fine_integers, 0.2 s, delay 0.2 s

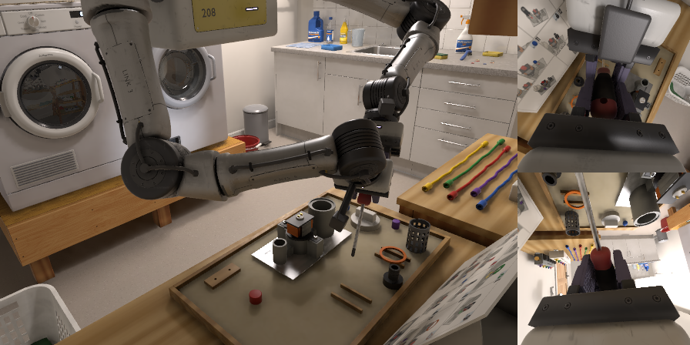R 439 10 214, -23 62 -75, -94 -34 0, 31. L 429 36 240, 24 -66 -71, -94 -35 0, 33. Base. Camera 761 -579 570, -65 62 -43, 70 71 -4
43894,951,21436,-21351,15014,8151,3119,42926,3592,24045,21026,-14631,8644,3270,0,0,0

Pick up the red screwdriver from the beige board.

43908,964,21441,-21341,15027,8145,4619,42973,3622,24049,21032,-14627,8647,0,0,8,3
